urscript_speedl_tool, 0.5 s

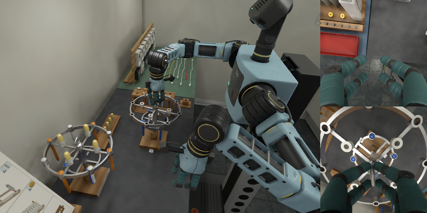R 3 570 772, 0 100 0, 41 0 -91, 4, tips 18 -12 131, 19 8 131, -19 10 131, -19 -10 130. L 82 503 317, -20 98 2, 7 -1 100, 23, tips 18 19 131, 19 -19 131, -19 -19 131, -19 20 131. Base. Camera 854, 3 61 79, 100 -4 0

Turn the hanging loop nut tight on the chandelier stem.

speedl(in_tool([-0.001, 0.000, 0.000, 0.00, 0.00, 0.00]), a=5) # right
rq_move(201) # right
set_thumb([0.000, -0.016, 0.000]) # right
set_index([0.000, 0.021, 0.000]) # right
set_middle([0.000, 0.021, 0.001]) # right
set_ring([0.000, -0.016, 0.001]) # right
speedl(in_tool([0.000, 0.000, 0.000, 0.00, 0.00, 0.00]), a=5) # left
rq_move(202) # left
set_thumb([0.000, 0.000, 0.000]) # left
set_index([0.000, 0.000, 0.000]) # left
set_middle([0.000, 0.000, 0.000]) # left
set_ring([0.000, 0.000, 0.000]) # left
set_base([0.000, 0.000, 0.000])
